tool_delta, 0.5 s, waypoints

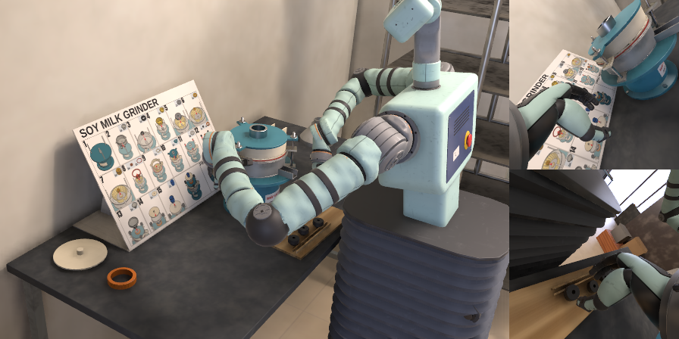R 236 888 1515, 0 100 0, -13 0 -99, 44, tips 13 11 104, 20 67 105, 5 68 105. L -72 783 1441, -4 98 17, 22 18 -96, 44, tips 13 -11 105, 20 -67 105, 6 -68 105. Base. Camera 978, 2 46 89, 100 -5 0

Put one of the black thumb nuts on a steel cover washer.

R499503560501500500500i500499500m500500500 L500500500500500500499t500499500i500500500m500500500 B500500500
